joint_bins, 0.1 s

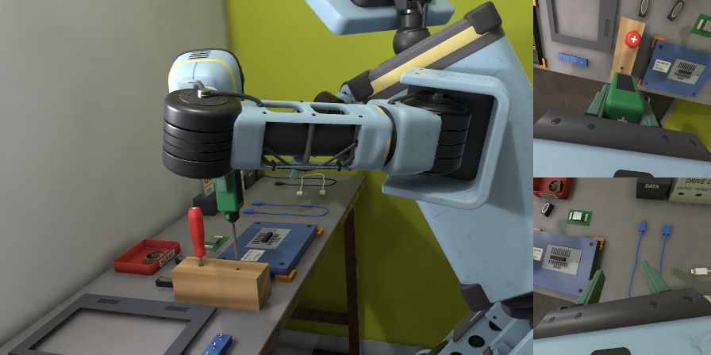R joints 83 75 -62 131 63 -64 -145, 472 -287 140, 50 22 -84, 40 -91 0, 64. L joints 127 43 -84 115 -77 99 75, 436 179 255, 0 1 -100, 2 -100 -1, 42. Torso joints 407. Base. Camera 7 1003 520, 38 -89 -27, -93 -37 -9

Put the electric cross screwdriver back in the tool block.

128 128 128 128 128 128 128 148 125 129 127 130 125 126 129 74 128 128 128 128
